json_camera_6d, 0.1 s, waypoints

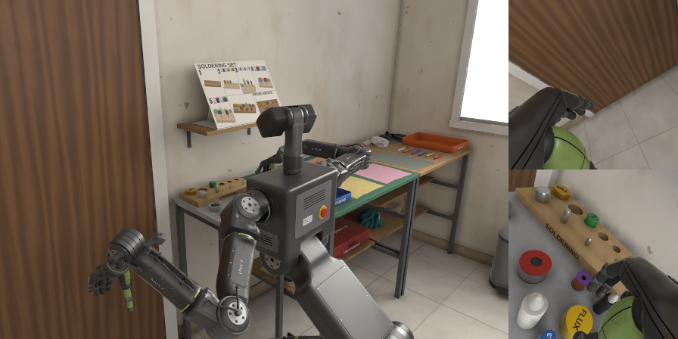R 55 55 1888, -11 97 21, -90 -19 40, 52, tips 15 13 125, 23 80 125, 6 80 125, -10 40 66, -21 39 60. L -358 334 1062, 0 95 31, 75 21 -63, 96, tips 15 12 123, 21 -106 124, 4 -106 125, -13 -107 122, -28 -104 102. Base. Camera 711, 0 -95 -31
{"right": {"position": [0.055, 0.055, 1.888], "rotation": [-0.427, 0.145, -0.893, -0.897, -0.191, 0.398], "gripper": 0.052, "thumb": [0.015, 0.013, 0.125], "index": [0.023, 0.080, 0.125], "middle": [0.006, 0.080, 0.125], "ring": [-0.010, 0.040, 0.066], "little": [-0.021, 0.039, 0.060]}, "left": {"position": [-0.358, 0.334, 1.062], "rotation": [0.667, -0.232, 0.708, 0.745, 0.207, -0.634], "gripper": 0.096, "thumb": [0.015, 0.012, 0.123], "index": [0.021, -0.106, 0.124], "middle": [0.004, -0.106, 0.125], "ring": [-0.013, -0.107, 0.122], "little": [-0.028, -0.104, 0.102]}, "base": [0.000, 0.000, 0.000]}

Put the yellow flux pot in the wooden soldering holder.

{"right": {"position": [0.056, 0.057, 1.889], "rotation": [-0.430, 0.145, -0.891, -0.895, -0.199, 0.399], "gripper": 0.061, "thumb": [0.015, 0.008, 0.125], "index": [0.023, 0.085, 0.125], "middle": [0.006, 0.085, 0.125], "ring": [-0.010, 0.040, 0.066], "little": [-0.021, 0.039, 0.060]}, "left": {"position": [-0.358, 0.333, 1.061], "rotation": [0.667, -0.232, 0.708, 0.745, 0.207, -0.634], "gripper": 0.096, "thumb": [0.015, 0.012, 0.123], "index": [0.021, -0.106, 0.124], "middle": [0.004, -0.106, 0.125], "ring": [-0.013, -0.107, 0.122], "little": [-0.028, -0.104, 0.102]}, "base": [0.001, 0.001, 0.000]}
